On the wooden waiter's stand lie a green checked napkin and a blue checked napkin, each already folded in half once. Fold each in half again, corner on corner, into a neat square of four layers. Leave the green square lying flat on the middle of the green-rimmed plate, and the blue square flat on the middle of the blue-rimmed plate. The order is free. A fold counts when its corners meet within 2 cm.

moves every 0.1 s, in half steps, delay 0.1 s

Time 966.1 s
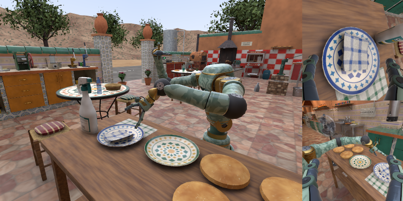C516 R516499498515507401401498484083t500450596i500549597e533553554 L480560397430571499451454574083t500549596i500451597e569542378

hold
hold
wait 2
L500500503
hold
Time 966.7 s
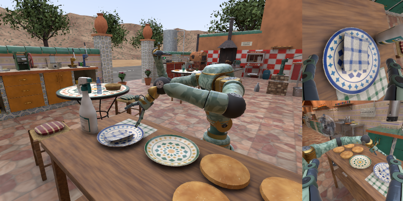C516 R516499498515507401401498484083t500450596i500549597e533553554 L480560397431572498451455575083t500550596i500451597e569542378

hold
hold
L491506513497500498500
L479516526495500497500
L470524535495500494500
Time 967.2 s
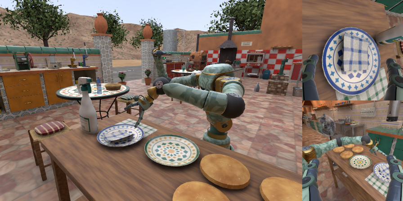C516 R516499498515507401401498484083t500450596i500549597e533553554 L479561398431572498451456575083t500550596i500451597e567542379

L467528536495500494500
L466526537493502493500
L466528537493502493500e452502537
L467532536495500494500
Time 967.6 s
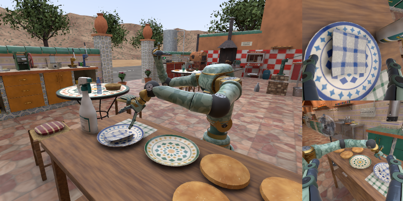C516 R516499498515507401401498484083t500450596i500549597e533553554 L471567405435576495449461577083t500550596i500451597e558544384

L473536530495500497500
L484538518497500498500
L494534508
L500524503
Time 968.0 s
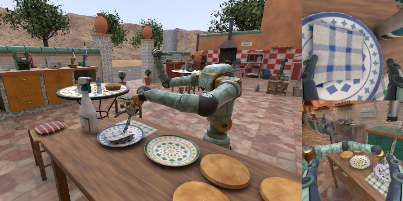C516 R516499498515507401401498484083t500450596i500549597e533553554 L465575411438578492448466578083t500550596i500451597e551546391

L503518500
L505516496
L507514493
L509514494
